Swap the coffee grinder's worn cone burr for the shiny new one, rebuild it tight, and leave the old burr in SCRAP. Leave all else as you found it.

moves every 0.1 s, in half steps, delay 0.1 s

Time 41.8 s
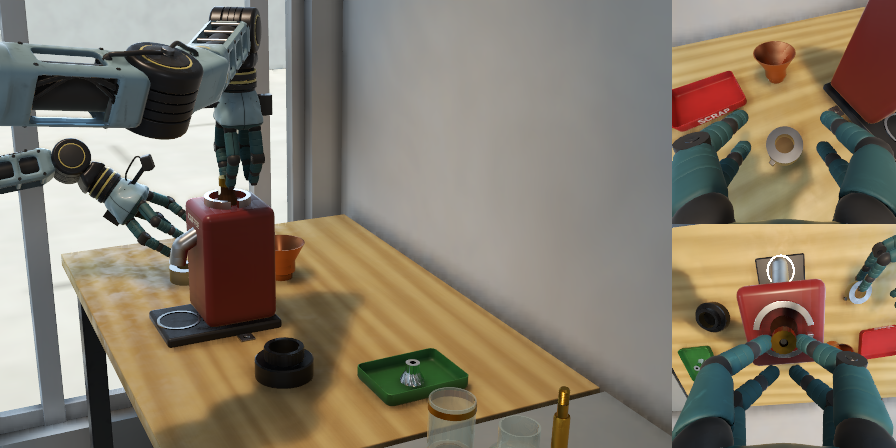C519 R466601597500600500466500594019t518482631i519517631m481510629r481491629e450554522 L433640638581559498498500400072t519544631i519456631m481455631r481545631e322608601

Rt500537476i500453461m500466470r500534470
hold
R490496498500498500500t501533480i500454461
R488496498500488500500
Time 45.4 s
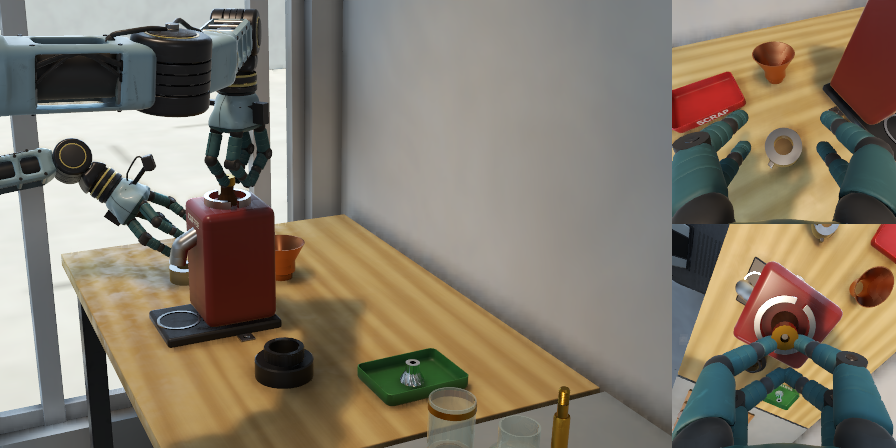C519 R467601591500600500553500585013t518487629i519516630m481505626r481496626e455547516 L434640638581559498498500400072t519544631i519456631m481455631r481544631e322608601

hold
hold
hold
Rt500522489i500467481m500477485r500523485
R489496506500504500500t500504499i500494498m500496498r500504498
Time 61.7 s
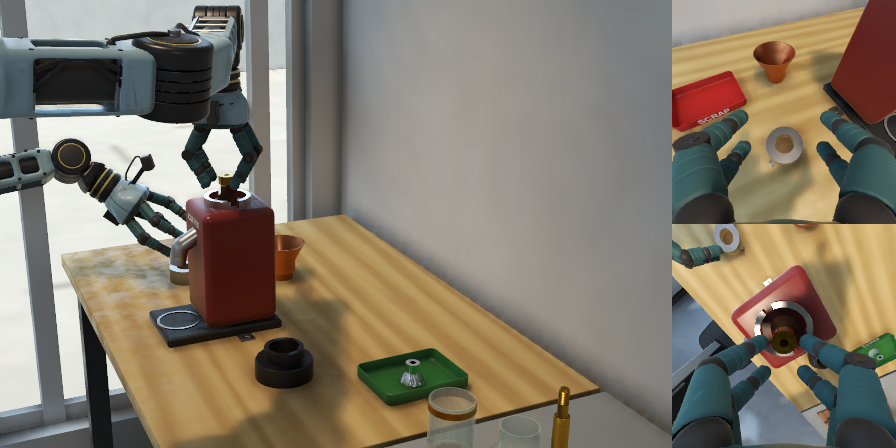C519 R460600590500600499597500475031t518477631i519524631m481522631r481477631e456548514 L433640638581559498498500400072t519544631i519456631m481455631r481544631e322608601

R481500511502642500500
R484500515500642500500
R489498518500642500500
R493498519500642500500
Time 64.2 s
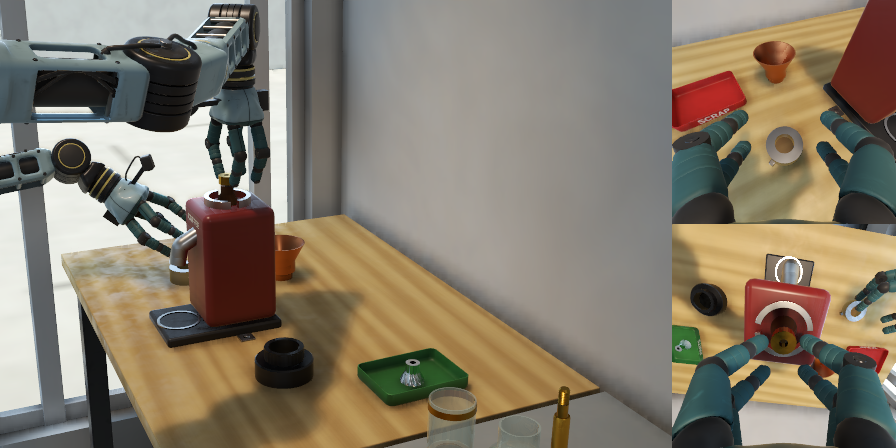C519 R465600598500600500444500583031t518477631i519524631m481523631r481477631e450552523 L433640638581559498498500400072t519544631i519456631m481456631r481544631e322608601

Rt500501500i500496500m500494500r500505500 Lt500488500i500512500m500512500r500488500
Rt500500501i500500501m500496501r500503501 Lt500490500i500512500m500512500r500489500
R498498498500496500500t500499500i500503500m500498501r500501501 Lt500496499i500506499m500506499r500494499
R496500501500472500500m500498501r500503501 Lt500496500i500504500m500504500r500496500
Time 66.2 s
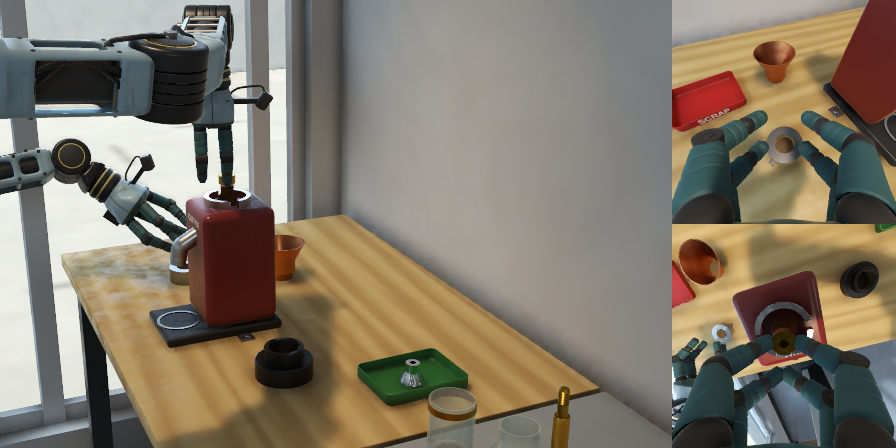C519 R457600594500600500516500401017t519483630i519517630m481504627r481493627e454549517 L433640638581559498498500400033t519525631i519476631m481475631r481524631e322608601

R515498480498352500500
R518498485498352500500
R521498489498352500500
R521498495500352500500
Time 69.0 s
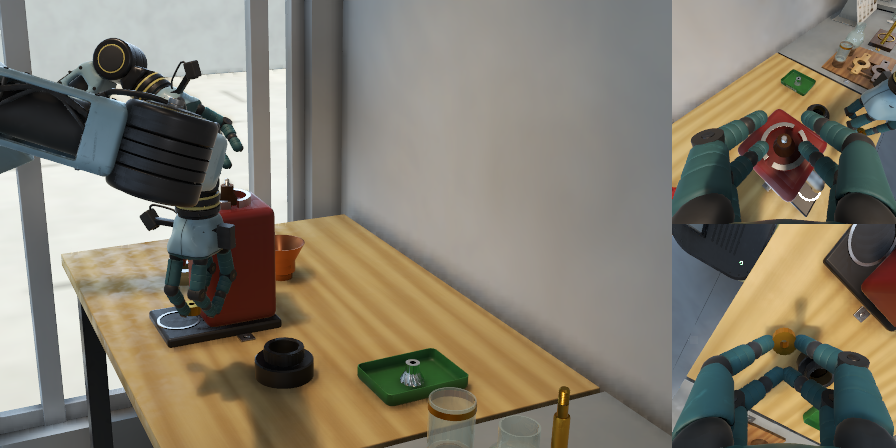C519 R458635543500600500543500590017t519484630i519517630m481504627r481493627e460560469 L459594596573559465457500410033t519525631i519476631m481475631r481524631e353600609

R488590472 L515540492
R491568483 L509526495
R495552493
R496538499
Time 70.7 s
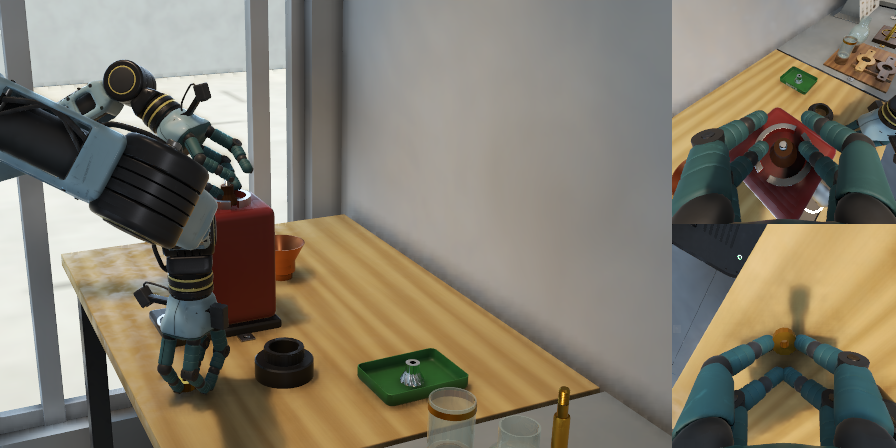C519 R456657537500600500543500590017t519484630i519517630m481504627r481493627e458568469 L463601594573559465457500410033t519525631i519476631m481475631r481524631e353601607

hold
Rt500510497i501483493m500491496r500509496 Lt500494500i500506500m500506500r500494500
Rt500503499i500494498m500497499r500503499 Lt500488500i500512500m500512500r500488500
R498496498t500499500i500501500m500501500r500499500 Lt500488500i500512500m500512500r500488500
R498482498t500497500i500503500m500503500r500497500 Lt500497499i500505499m500505499r500495499
R498466500t500495500i500505500m500505500r500495500 Lt500496498i500508497m500509497r500491497
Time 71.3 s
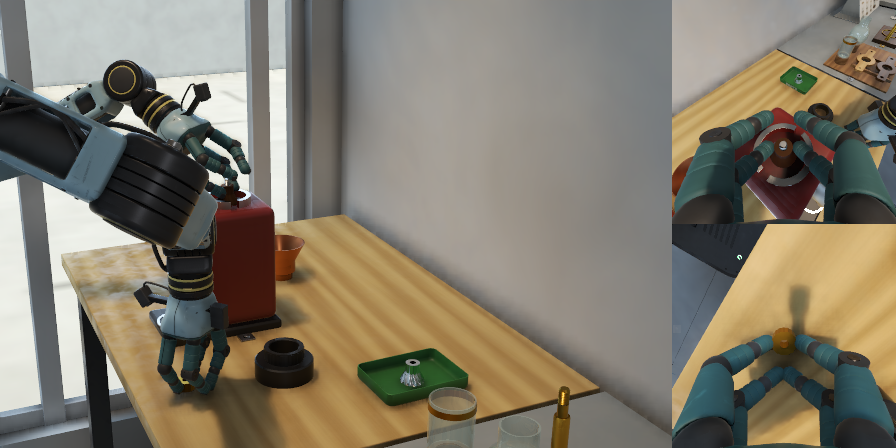C519 R456657537500600500543500590019t519483631i519518630m481505628r481493628e458568469 L463601594573559465457500410019t519517631i519482631m481482631r481518631e353601607

R500456502502504502500t500491500i500509500m500515502r500487502 Lt500495497i500510495m500513494r500487494
R506456501504508501500t500494500i500506500m500516502r500486502
R519456503510522502500i500503500m500514502r500488502
R533456507519536505500m500509502r500492502
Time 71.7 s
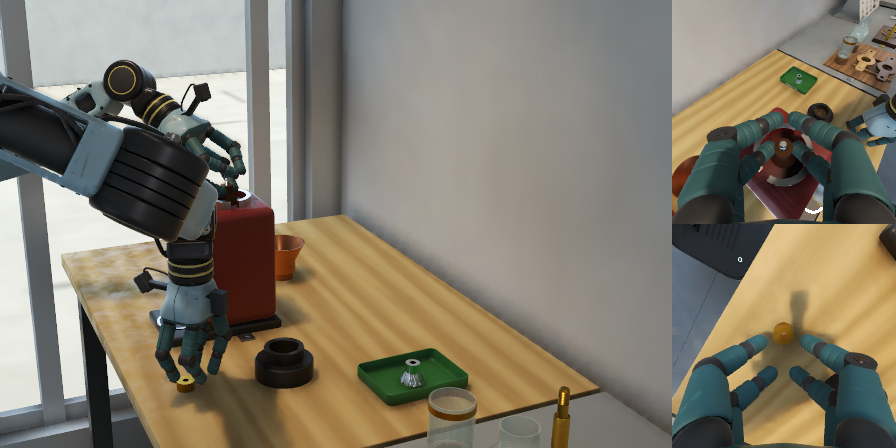C519 R456651537500600501545499589034t519475631i519525631m481516629r481483629e458565467 L463601594573559465457500410000t519510629i519493627m481484631r481515631e353601607

R554452510527552506500 Li500501500
R571446512533562507500 L498496500
R587446513535566507500 L498488500
R597448512535568507500 L498478500
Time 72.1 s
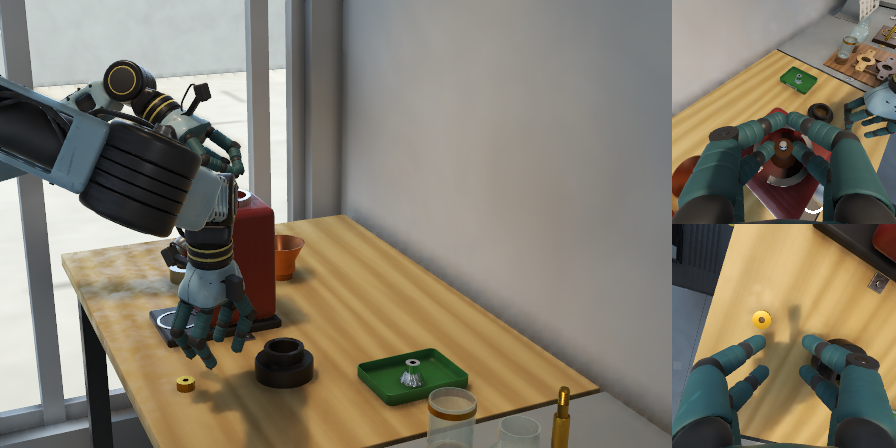C519 R464644539499599515566490574035t519474631i519526631m481525631r481475631e457562460 L463601594573559465456500410000t519509628i519495627m481484631r481515631e353601606

R605454510535566507500 L496462501
R609460510535564507500 L496450501
R612468507535562507500 L496440501
R616474505535562507500 L498438502
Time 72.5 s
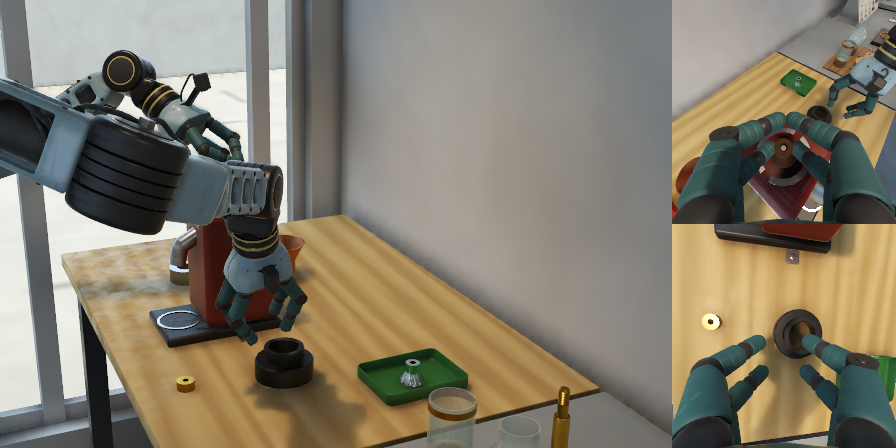C519 R481636542503594534590482540035t519474631i519526631m481525631r481475631e456560454 L463597594573559465457500410000t519509628i519495627m481484631r481515631e355600607

R616484503535562505500 L499450508498494500500
R615492501533564505500 L503464518498486500500
R613500499533566505500 L505478536500472500500
R611506497535566507500 L507492558500460500500
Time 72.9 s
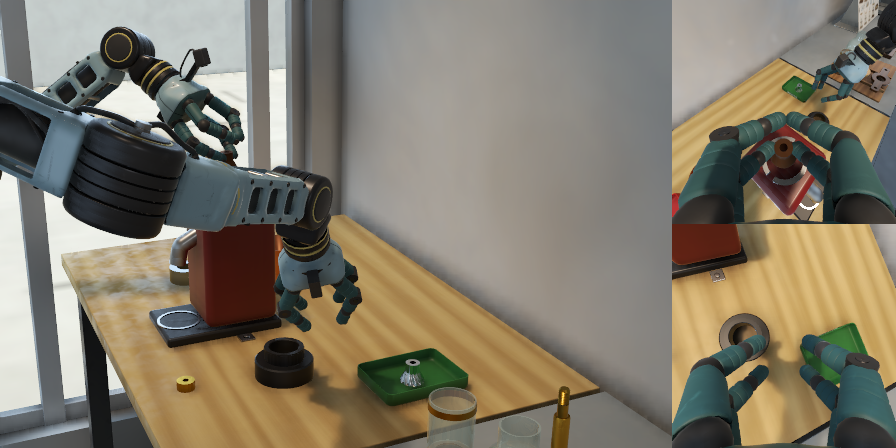C519 R501633543514586549598483502035t519474631i519526631m481525631r481475631e455561454 L463588595574559467459500409000t519509628i519495627m481484631r481515631e358598609

R604514494537568506500 L506510582500450500500
R596520494537568504500 L507528602500448500500
R578524494531562505500 L505544615500450500500
R560524497527552504500 L502558621502456500500
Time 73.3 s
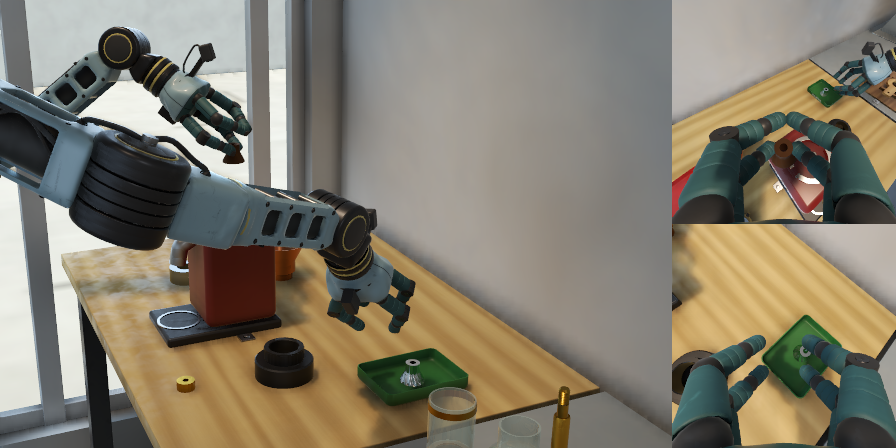C519 R520634543531576557592492462035t519474631i519526631m481525631r481475631e455565458 L465589608580559486483499401000t519509628i519495627m481484631r481515631e357599609

R536522501518536501500 L498570622502460500500
R521520503510520500500 L496578622502462500500
R509516503 L494586620500464500500
L494590618502466500500
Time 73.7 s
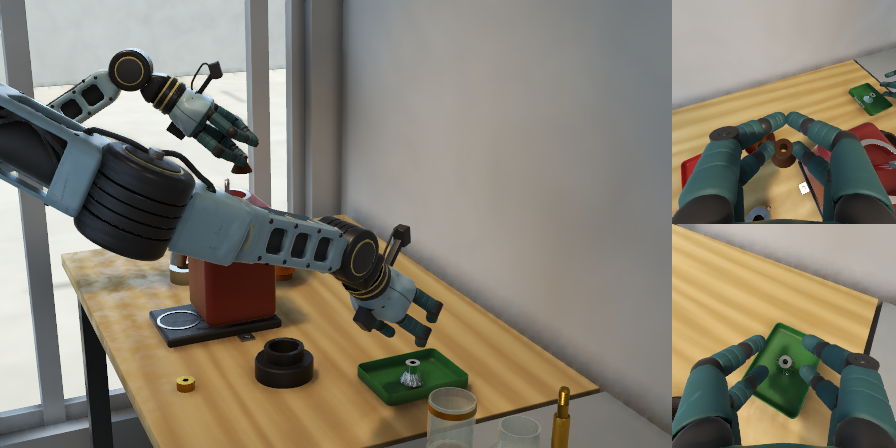C519 R529638542543570557580500440035t519474631i519526631m481525631r481475631e455568461 L466599628581559506507500400000t519509628i519495627m481484631r481515631e354600609

L493594614502466500500
R496498501 L491598613502466500500
L488600609500466500500
L488602607500466500500
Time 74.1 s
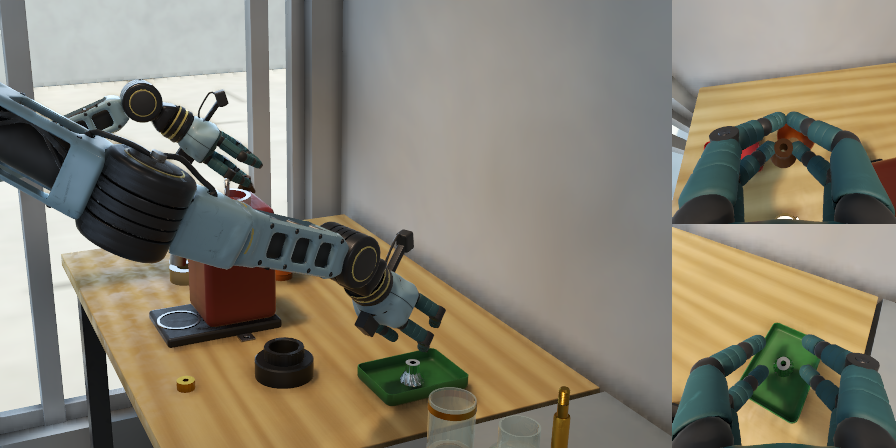C519 R530639543543570557579500439035t519474631i519526631m481525631r481475631e455569463 L465615648578559521526500403000t519509628i519495627m481484631r481515631e352601609

L487602603502466500500
L488600597502466500500
L488590583502468500500
L490576566500474500500
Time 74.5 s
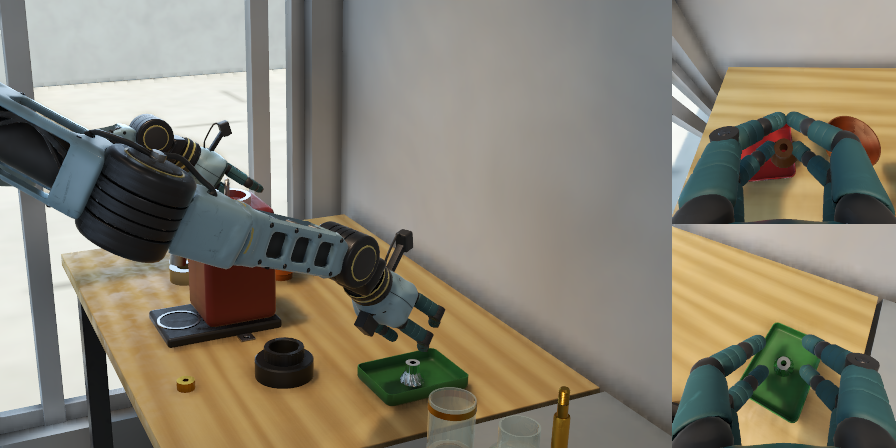C519 R530639543543570557580500439035t519474631i519526631m481525631r481475631e455569462 L463632666573559535544500410000t519509628i519495627m481484631r481515631e356599609

L492560542500482500500
L493548523
L496542511
L495540505
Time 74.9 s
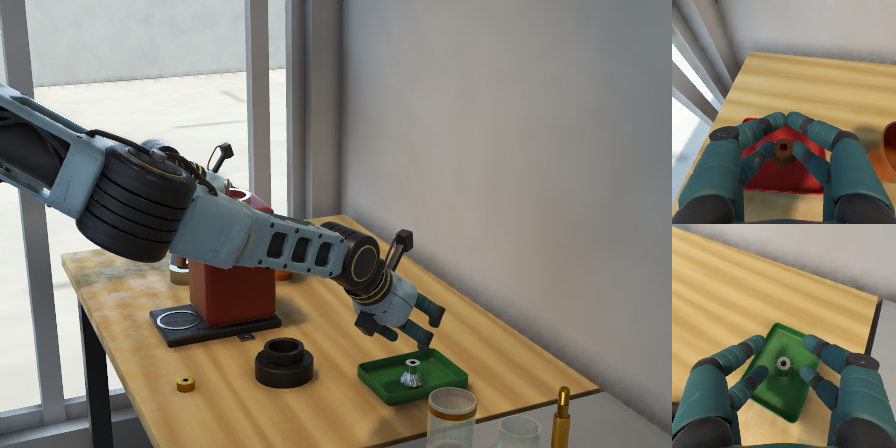C519 R530639543543570557580500439035t519474631i519526631m481525631r481475631e455569462 L462643675568559544554500416000t519509628i519495627m481484631r481515631e361596610

L496534501500498500500
L496528499
hold
hold
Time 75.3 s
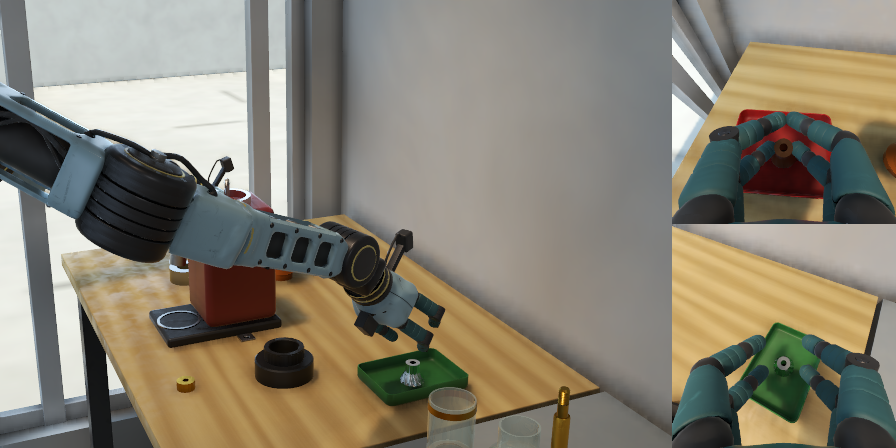C519 R530639543543570557580500439035t519474631i519526631m481525631r481475631e455569462 L462650676568559545555500417000t519509628i519495627m481484631r481515631e364594610

hold
hold
hold
hold
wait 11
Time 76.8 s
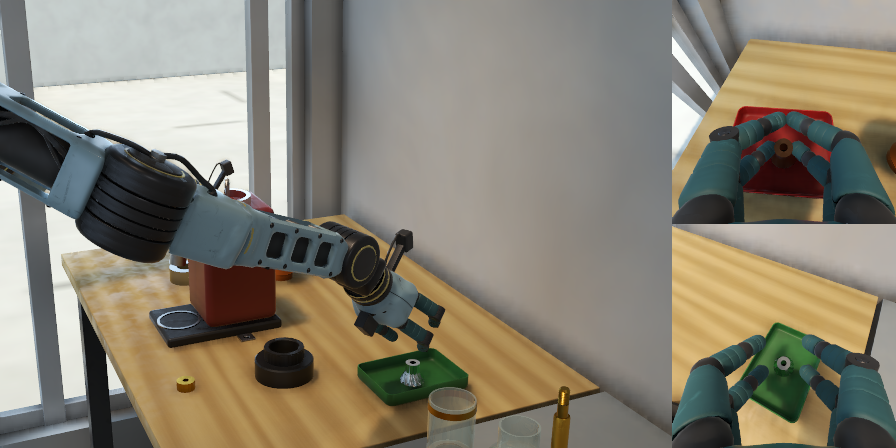C519 R530639543543570557580500439035t519474631i519526631m481525631r481475631e455569462 L462651676567559545555500417000t519509628i519495627m481484631r481515631e364594610

hold
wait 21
R501514504i500499500m500498499r500502499
R503530510t500504499i500493499m500493498r500508498 Lt500504501i500495501m500506497r500495497
R506544513t500501500i500498500m500497499r500503499 L491484495t500511502i500486503m500496499r500504499
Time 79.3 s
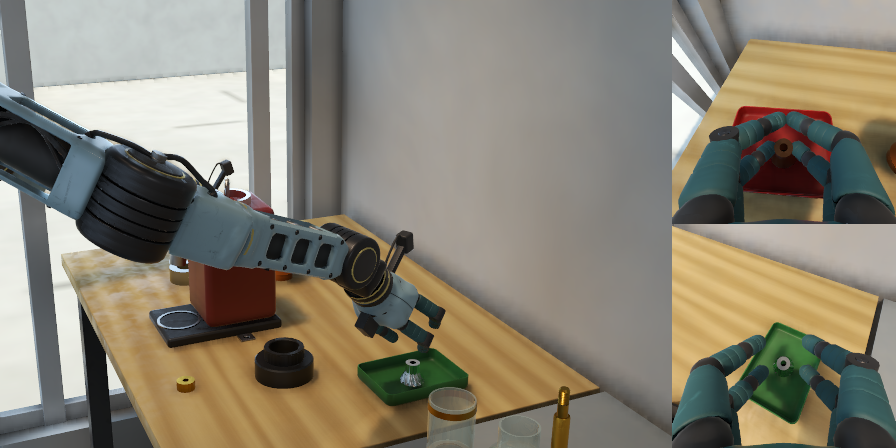C519 R530640543543570557580500439035t519474631i519525631m481524631r481476631e455569463 L462650676567559545555500417000t519509628i519495627m481484631r481515631e364594610

R509548517t500504500i500493499m500493499r500507499 L485468492t500515503i500482504m500492501r500509501e471520496
R508544515t500499501i500502501m500503501r500496501 L480456489i500485503m500491501r500509501e461526494
R506536511m500504501 L478454485500502500500
R503522508i500504501 L479466483501508506500m500497500
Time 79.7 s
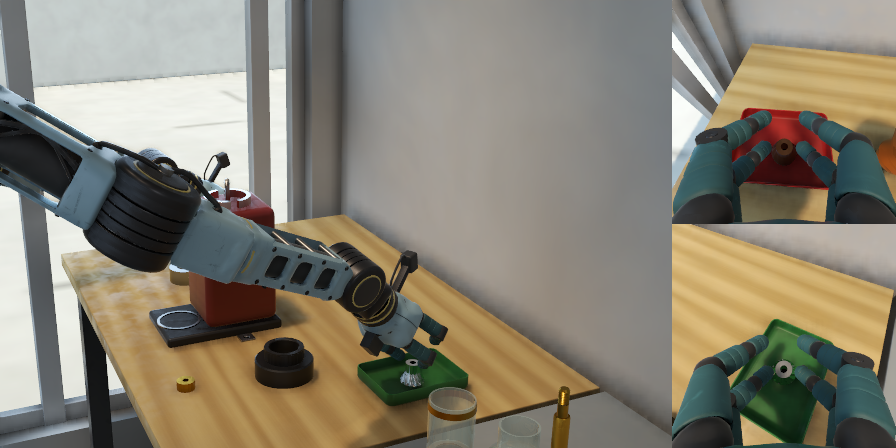C519 R532648546543570557580500440028t519477631i519521631m481520630r481480630e455574470 L460646674567559545555500417029t519523631i519479631m481477631r481523631e360597609

L481478483502514512500i500498500r500501500
L480488477501528522500
L477492469503540534500
R496498499 L469494456502550542500
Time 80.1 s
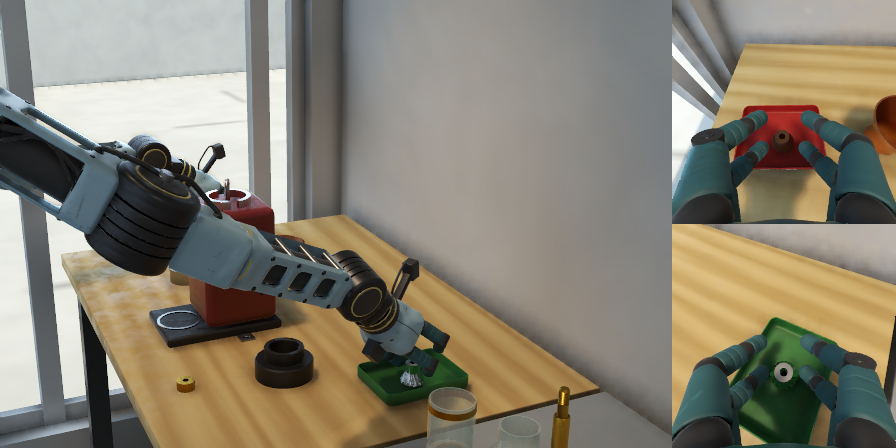C519 R532651546543570557580500439032t519476631i519524631m481524631r481476631e454576473 L457642672567563541549504413032t519525631i519476631m481476631r481524631e355599610

L463494445503558548500
L458494436502560550500
L457494430502560550500
L455494428502560550500
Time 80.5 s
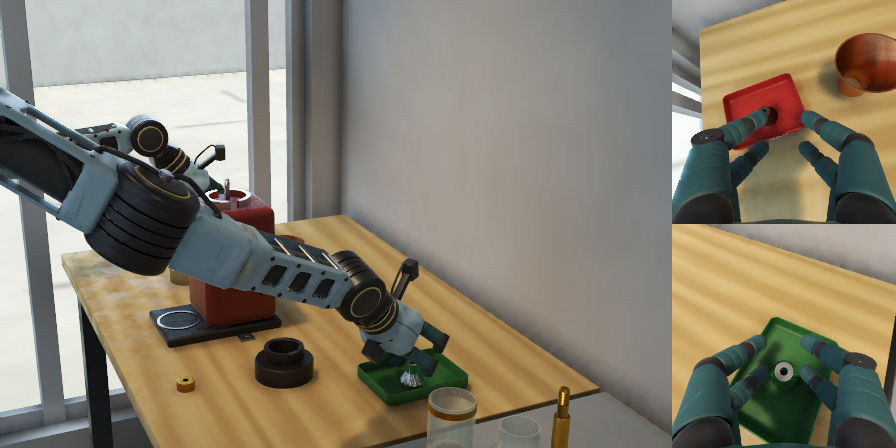C519 R532651546543570557580500439033t519476631i519524631m481524631r481476631e454576473 L451642661556580521514515402033t519525631i519476631m481476631r481524631e351597616

L455492428502560550500
L457490428502560552500
L457490432502560552500
L462490437502560552500
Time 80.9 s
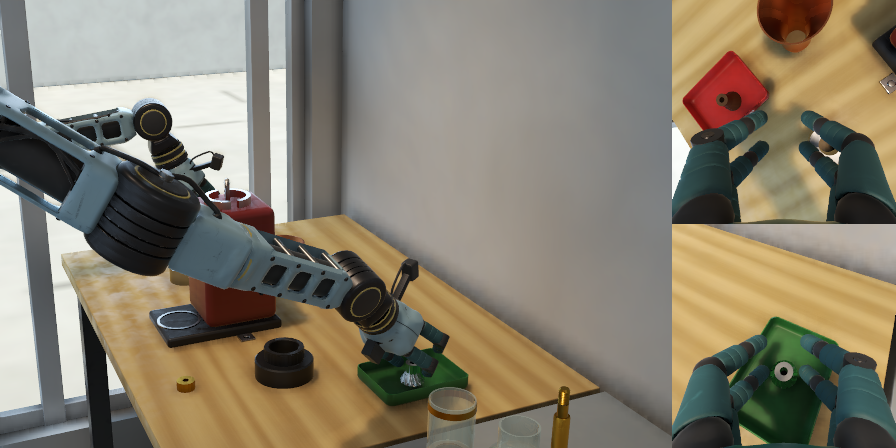C519 R532651546543570557580500439033t519476631i519524631m481524631r481476631e454576473 L444641650538592507481516403033t519525631i519476631m481476631r481524631e351595619

L467492444502560550500
L475494455501552544500
L481498468501542536500
L487504480502528526500
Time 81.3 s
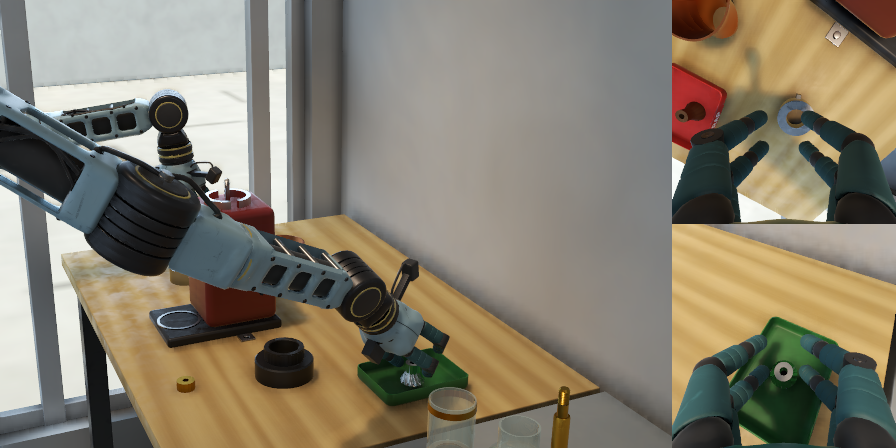C519 R532651546543570557580500439033t519476631i519524631m481524631r481476631e454576473 L438640640509600500444505417033t519525631i519476631m481476631r481524631e358590621

L492510489
L495508495
L495504497498502502500
hold
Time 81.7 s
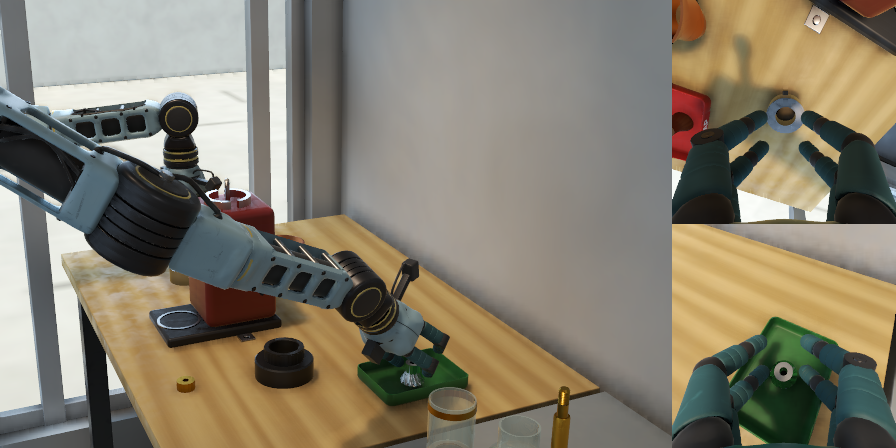C519 R532651546543570557580500439033t519476631i519524631m481524631r481476631e454576473 L437642638501600500436500423033t519525631i519476631m481476631r481524631e362588620

L498500500
hold
hold
hold
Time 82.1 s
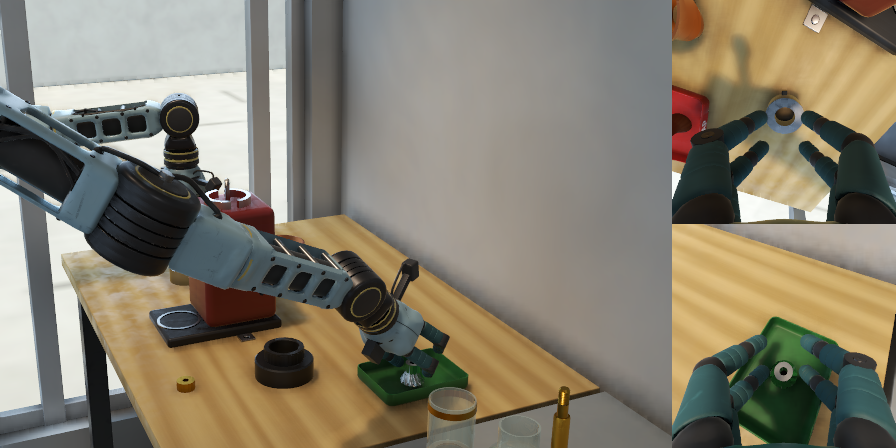C519 R532651546543570557580500439033t519476631i519524631m481524631r481476631e454576473 L437642638500600499436500423033t519525631i519476631m481476631r481524631e362588620

hold
hold
R496496501
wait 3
Rt500506500i500494500m500495500r500506500
Rt500512500i500488500m500489500r500512500
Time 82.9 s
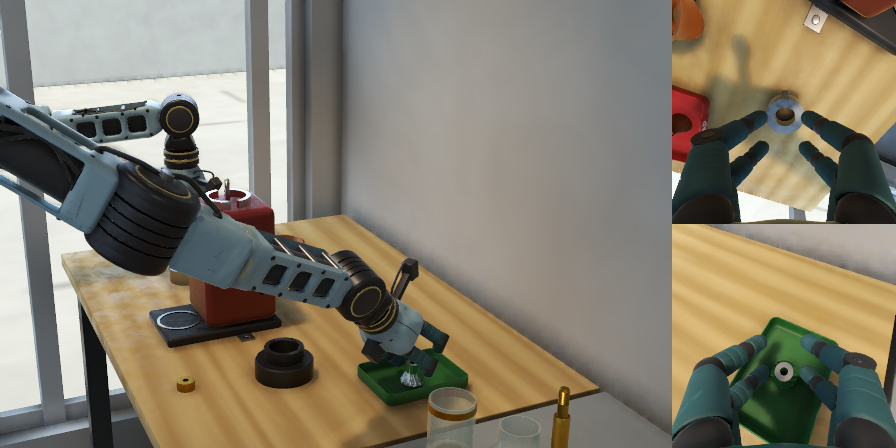C519 R532651546543570557580500439033t519476631i519524631m481524631r481476631e454576473 L437642638500600499436500423033t519525631i519476631m481476631r481524631e362588620

Rt500512500i500488500m500489500
Rt500502499i500497499m500498499r500503499
Rt500502498i500494497m500494497r500506497
Rt500504497i500491495m500489495r500511495
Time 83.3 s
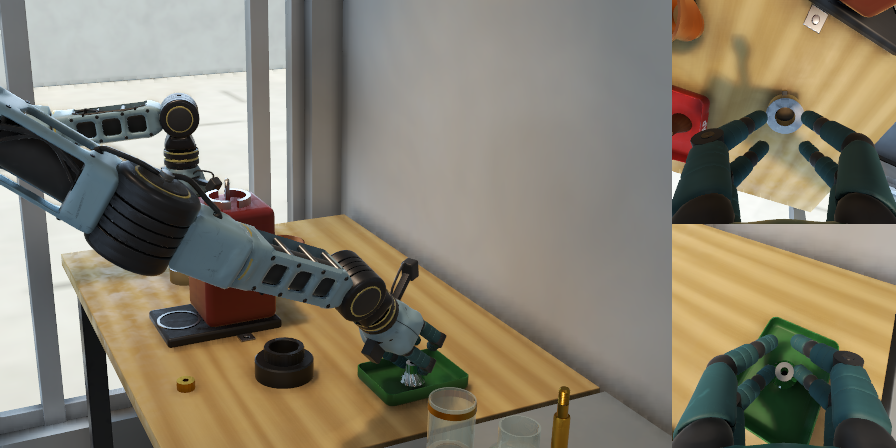C519 R532650546543570557580500439012t519486631i519514631m481517631r481484631e454576473 L437642638500600499436500423033t519525631i519476631m481476631r481524631e362588620

Rt500507498i500489496m500488496r500512496
Ri500492497r500511496
Rt500502499i500497499
R496494501
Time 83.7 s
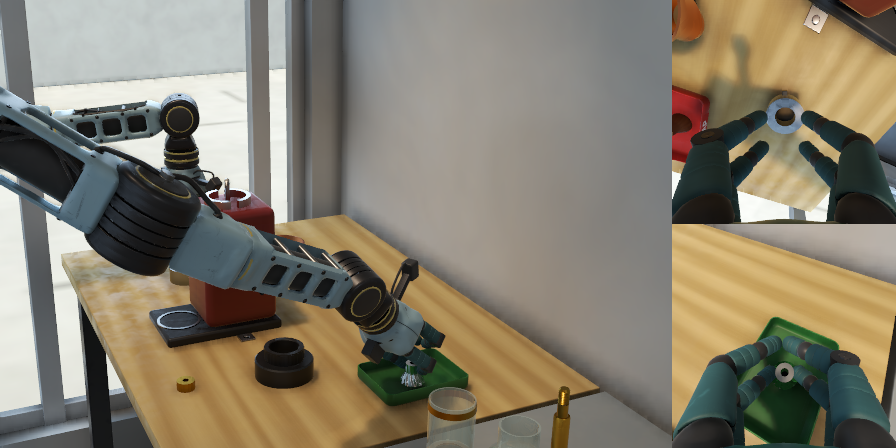C519 R532651546543570557580500439000t519491628i519506627m481516630r481485630e454576473 L437642638500600499436500423033t519525631i519476631m481476631r481524631e362588620

R498486500
R498476500m500489496
R496464499
R494454499
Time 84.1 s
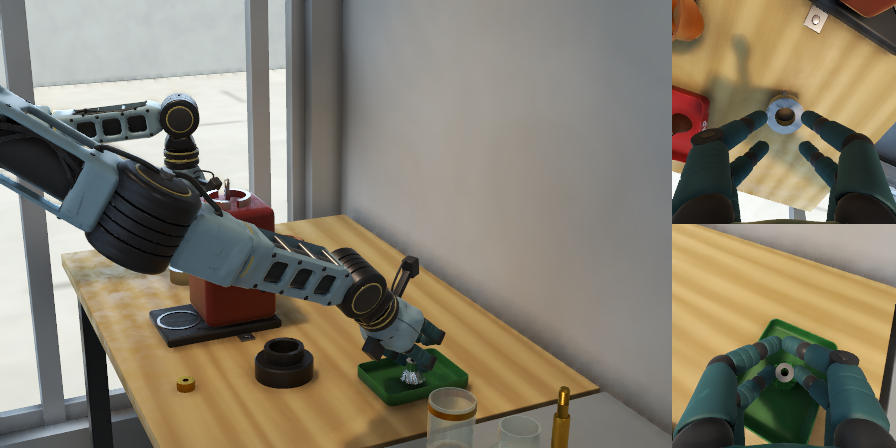C519 R532649546544570557579500439000t519491628i519505627m481516630r481485630e455575472 L437642638500600499436500423033t519525631i519476631m481476631r481524631e362588620

R490448501
R483446509500496500500e509468478
R469436521500490500500e508464472
R454418531500484500500e507460469
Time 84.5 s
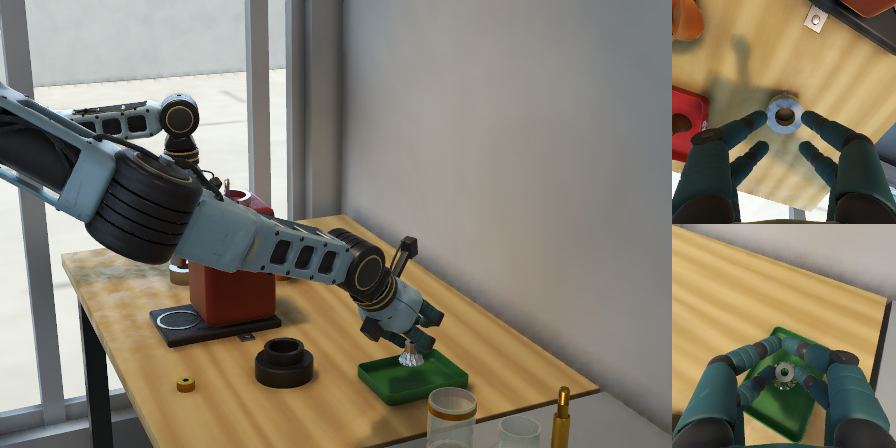C519 R531642547543570557580500440000t519491628i519505627m481516630r481485630e456571468 L437642638500600499436500423033t519525631i519476631m481476631r481524631e362588620

R436400542500480500500e505458463
R423388552500478500500e503456465
R412384558500478500500
R408386562500478500500
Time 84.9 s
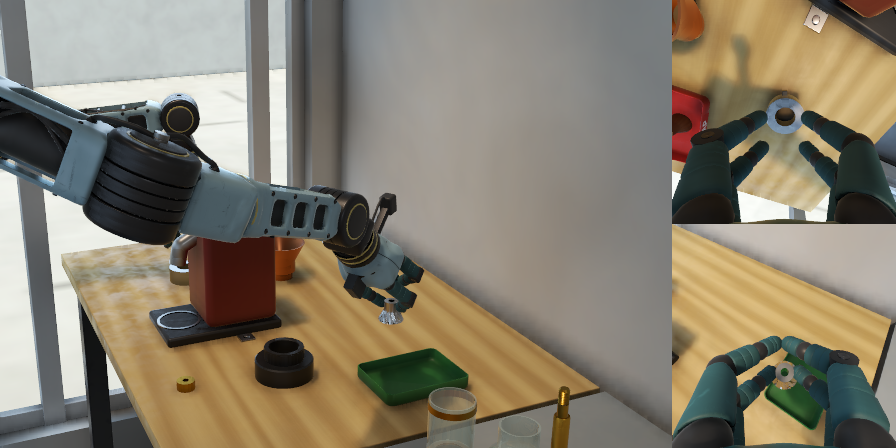C519 R522627553538570561585500448000t519491628i519505627m481516630r481485630e457564461 L437642638500600499436500423033t519525631i519476631m481476631r481524631e362588620

R403390567500478500500
R402394572502478500500
R398398574500478500500
R394404577500478502500
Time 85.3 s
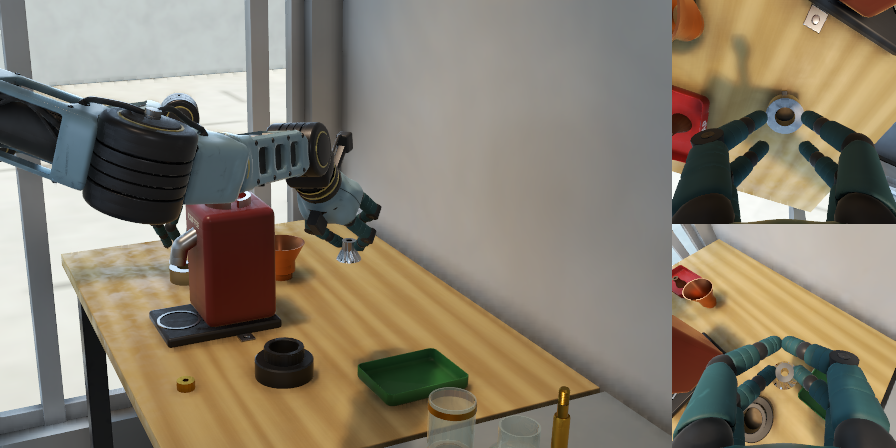C519 R507609563530570565591499458000t519491628i519505627m481516630r481485630e458558459 L437642638500600499436500423033t519525631i519476631m481476631r481524631e362588620

R391412579500478502500
R387420584500478502500
R386432586500476500500
R384446586500474500500e518488566
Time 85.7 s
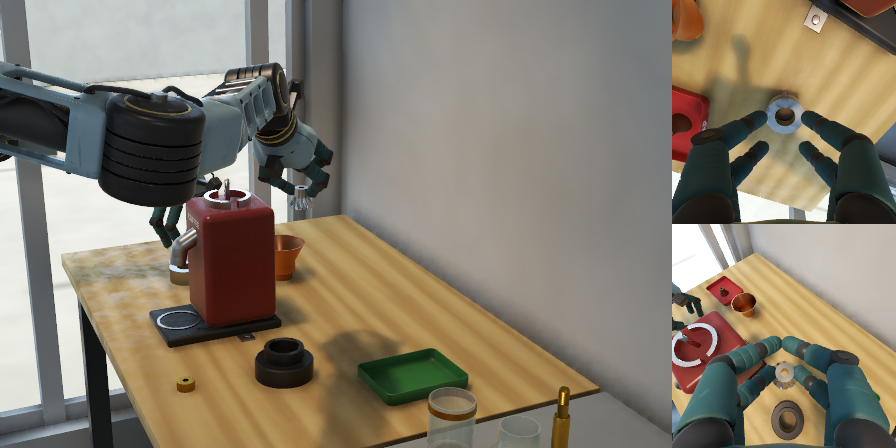C519 R489594576522570568595500469000t519491628i519505627m481516630r481485630e460556464 L437642638500600499436500423033t519525631i519476631m481476631r481524631e362588620

R389462584502472500500
R399478578502472500500
R415494564500474500500
R433504549500478500500
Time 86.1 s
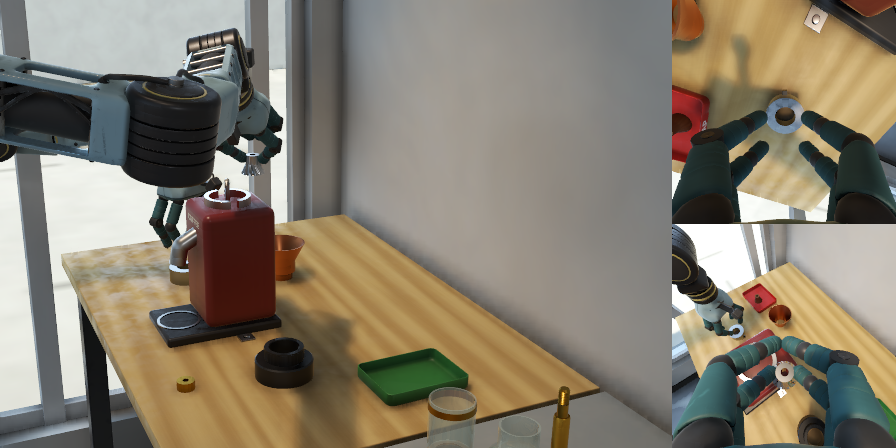C519 R473587589513570570598500482000t519491628i519505627m481516630r481485630e463554475 L437642638500600499436500423033t519525631i519476631m481476631r481524631e362588620

R456514531500486500500
R476520516
R489516506
hold
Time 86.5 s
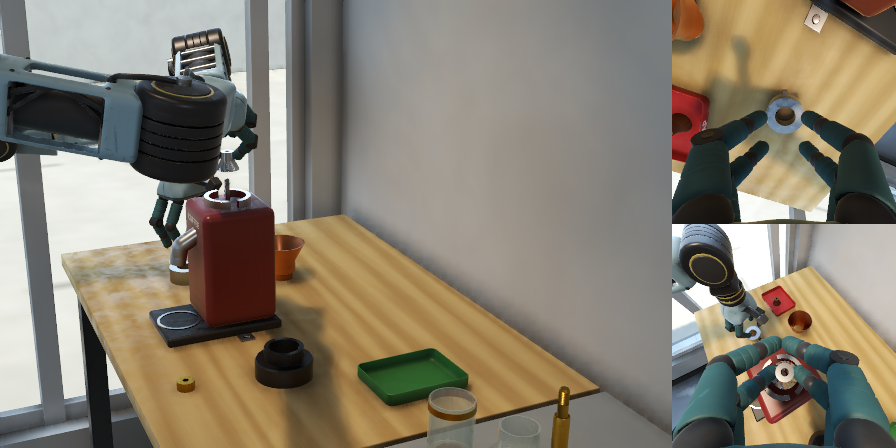C519 R462589597505570571600499494000t519491628i519505627m481516630r481485630e463556481 L437642638500600499436500423033t519525631i519476631m481476631r481524631e362588620

hold
R498498498500498500500
hold
hold
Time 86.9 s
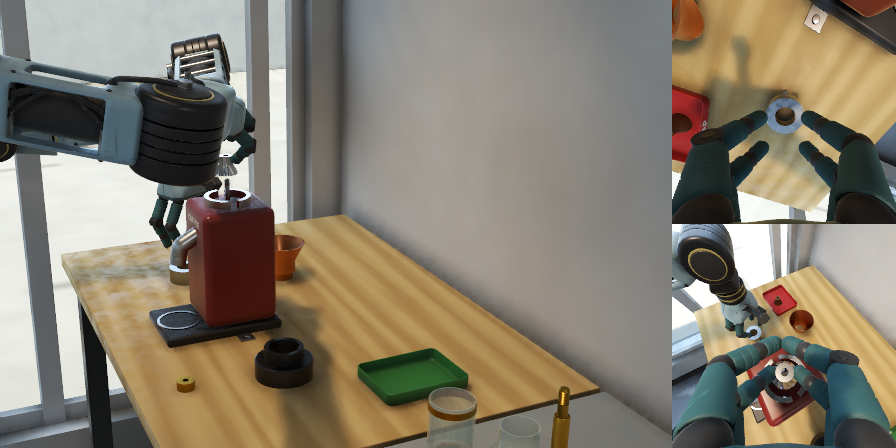C519 R461590597505570572600500494000t519491628i519505627m481516630r481485630e463556482 L437642638500600499436500423033t519525631i519476631m481476631r481524631e362588620

hold
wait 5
R498512500
R498524500
R498534500
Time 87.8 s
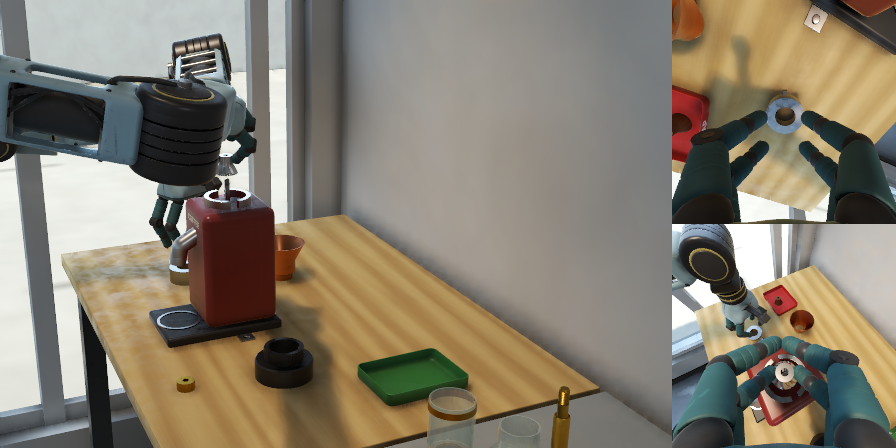C519 R461590597504570572600500495000t519491628i519505627m481516630r481485630e463556482 L437642638500600499436500423033t519525631i519476631m481476631r481524631e362588620

R498538498
R498538498
R498536498
R498532498
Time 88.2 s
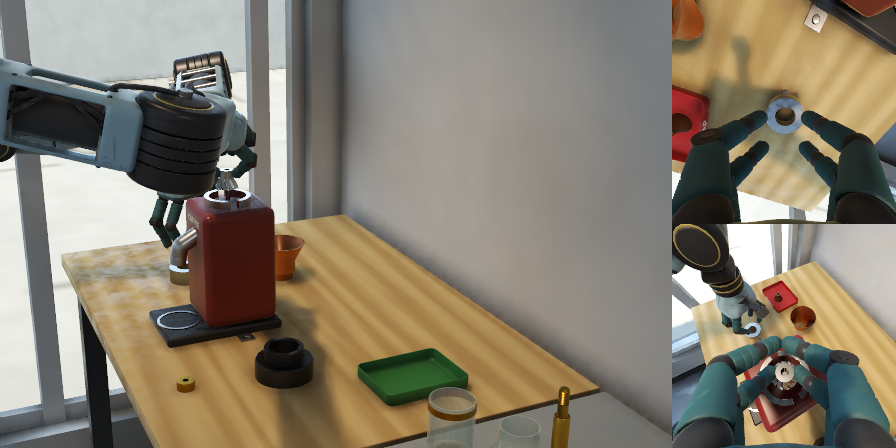C519 R461596598504570572600500495000t519491628i519505627m481516630r481485630e462559482 L437642638500600499436500423033t519525631i519476631m481476631r481524631e362588620

R496526499
R496516499
hold
hold
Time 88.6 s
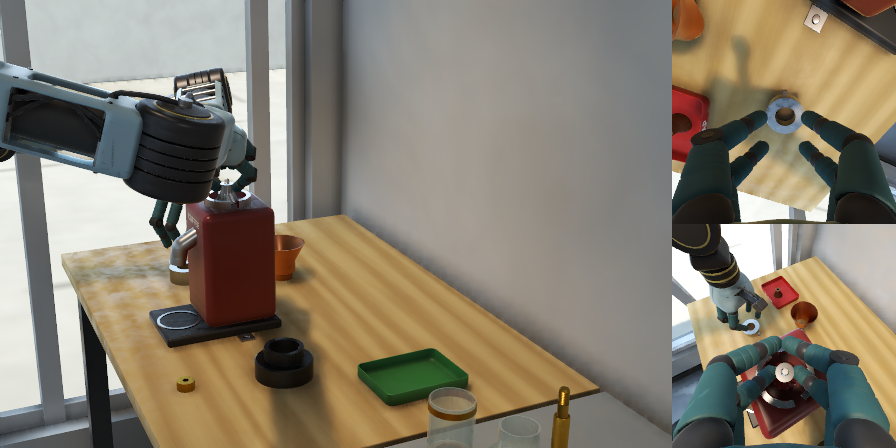C519 R461601597504570572600500495000t519491628i519505627m481516630r481485630e461561481 L437642638500600499436500423033t519525631i519476631m481476631r481524631e362588620

hold
hold
hold
hold
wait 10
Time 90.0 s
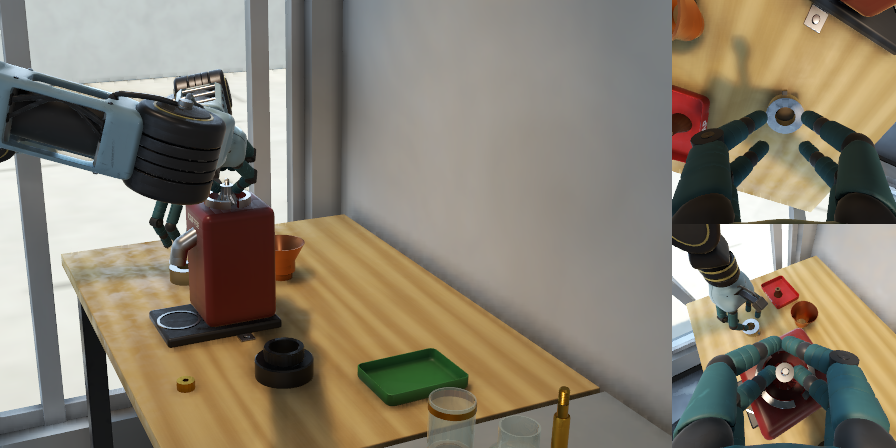C519 R461602597504570572600500495000t519491628i519505627m481516630r481485630e461561481 L437642638500600499436500423033t519525631i519476631m481476631r481524631e362588620

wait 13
R498496498t500496501i500505501m500495498r500505498
R497482492t500489502i500514503m500503500r500495500
R498466486t500485503i500519504m500509501r500490501
R497456480t500487502i500516503m500509501r500489501
R498456476r500492501
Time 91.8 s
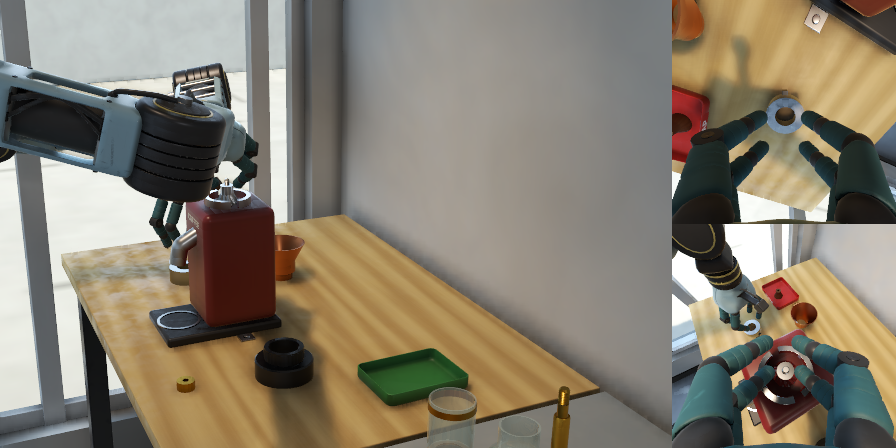C519 R461598596504570572600500495023t519479630i519518630m481521631r481480630e462560481 L437642638500600499436500423033t519525631i519476631m481476631r481524631e362588620

R498466474496494499500
R499482468491486495500m500501500r500499500
R501498451484474490500
R500510435478462485500
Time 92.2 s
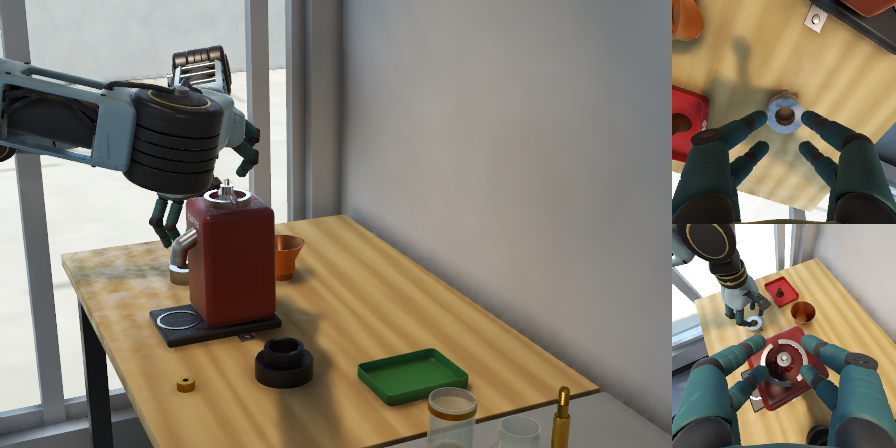C519 R461593592502572570600498499034t519474631i519525631m481526631r481475631e462557477 L437642638500600499436500423033t519525631i519476631m481476631r481524631e362588620

R502524417471454482500
R499536403469450480500
R497550397467450483500
R494562396467450483500
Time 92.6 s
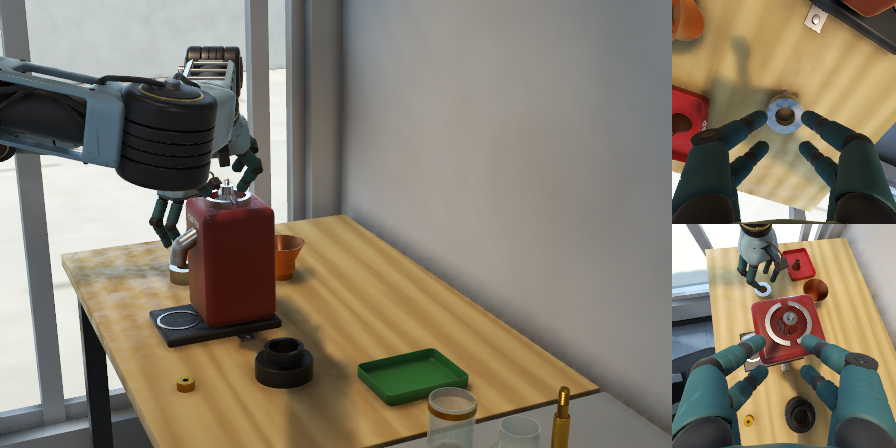C519 R462598578494582558596489525035t519474631i519525631m481526631r481475631e462554471 L437642638500600499436500423033t519525631i519476631m481476631r481524631e362588620

R493572398469452482500
R489580403469452482500
R488588407469454482500
R487594411471454484500e491508481
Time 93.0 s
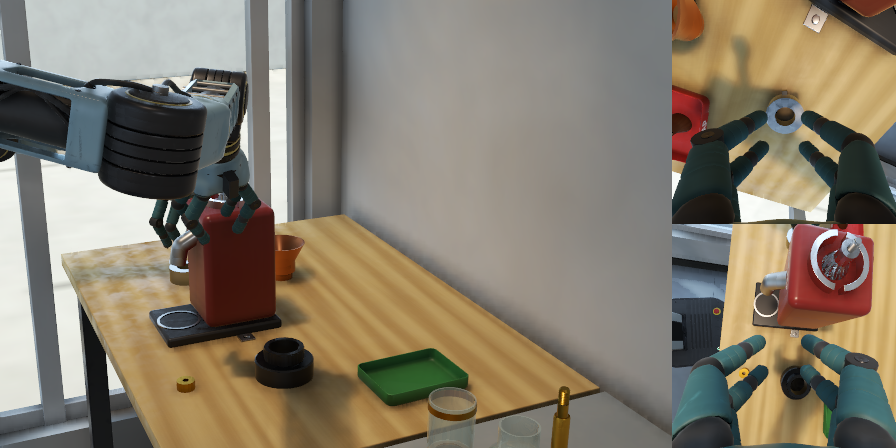C519 R461610561490591540584486553035t519474631i519525631m481526631r481475631e460554463 L437642638500600499436500423033t519525631i519476631m481476631r481524631e362588620

R484598420471456484500e494508489
R483602426471456482500
R482604434469454482500
R481604442469452480500
